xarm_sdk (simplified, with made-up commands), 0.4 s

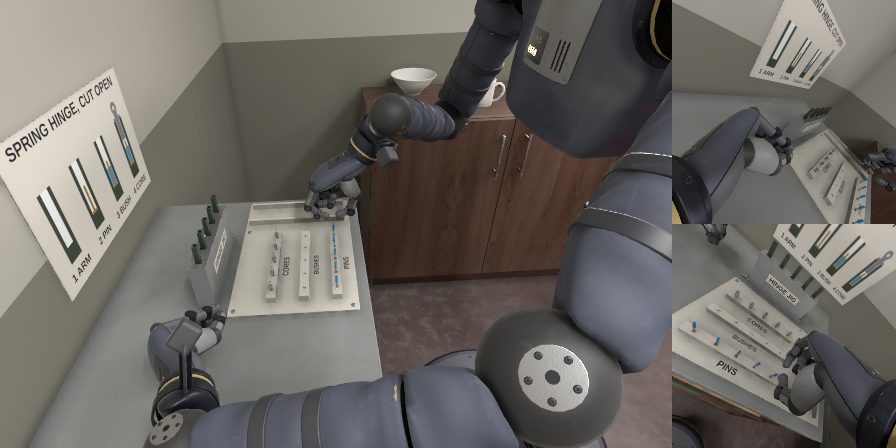R 412 -104 47, 0 0 -100, 100 -3 0, 3, tips 17 34 107, 18 60 108, 6 44 74, -10 40 66, -21 39 60. L 592 139 67, -37 -86 -34, -92 40 0, 0, tips 14 -39 123, 22 -48 125, 4 -49 125, -12 -51 122, -28 -53 110. Base. Camera 436 547 499, -4 -81 -58, -100 7 -3
right.set_servo_cartesian([411.8, -104.0, 47.2, 179.8, 0.0, 88.5])
right.set_gripper_position(23)
right.move_thumb(17.2, 34.0, 106.5)
right.move_index(18.1, 59.7, 107.8)
right.move_middle(6.2, 43.7, 74.1)
right.move_ring(-9.7, 39.9, 66.2)
right.move_little(-21.4, 39.1, 59.9)
left.set_servo_cartesian([592.1, 138.8, 67.0, -180.0, -69.9, -113.4])
left.set_gripper_position(0)
left.move_thumb(13.7, -39.3, 123.0)
left.move_index(21.9, -48.1, 124.9)
left.move_middle(3.8, -49.0, 124.5)
left.move_ring(-12.3, -50.9, 121.8)
left.move_little(-27.6, -53.1, 109.6)
base.move(0.0, 0.0, 0.0)

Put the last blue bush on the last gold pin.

right.set_servo_cartesian([412.1, -103.9, 44.5, 179.7, 0.0, 88.5])
right.set_gripper_position(0)
right.move_thumb(17.2, 39.0, 106.5)
right.move_index(18.1, 54.7, 107.8)
right.move_middle(6.1, 44.0, 73.3)
right.move_little(-21.0, 39.2, 59.1)
left.move_thumb(14.3, -42.2, 122.8)
left.move_index(22.3, -50.6, 124.8)
left.move_middle(3.9, -49.3, 123.9)
left.move_ring(-12.3, -51.2, 121.7)
left.move_little(-27.5, -53.5, 109.6)
base.move(0.1, 0.0, 0.0)
